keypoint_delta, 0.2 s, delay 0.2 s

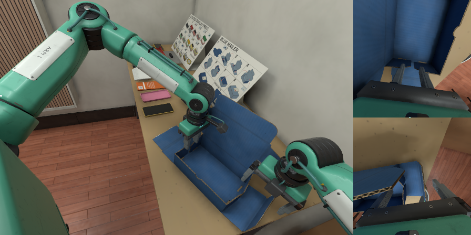R 292 477 214, -4 100 6, 67 7 -74, 110. L 97 497 404, 1 100 0, -74 1 -67, 39. Base. Camera 573, 6 68 73, 100 -8 0

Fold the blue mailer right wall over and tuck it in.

R501501502500501499500501499 L501501501497500497504500504 B500500500
